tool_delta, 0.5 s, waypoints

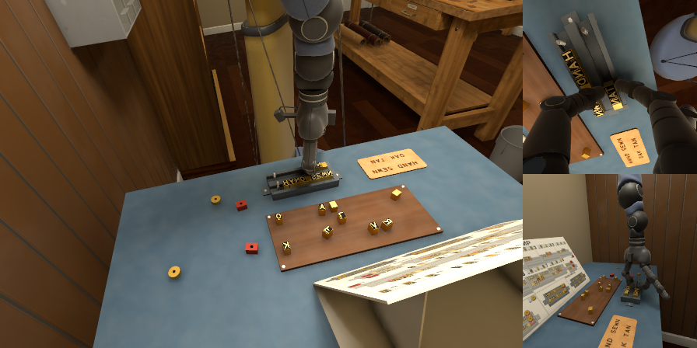R 81 480 547, 0 100 0, 23 0 97, 68, tips 0 -20 174, 15 17 176, -15 125 156. Base. Camera 528, -7 68 73, 100 10 0

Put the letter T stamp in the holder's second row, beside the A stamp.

R500499500499500502517t500488506i500505502m500501499 B500500500
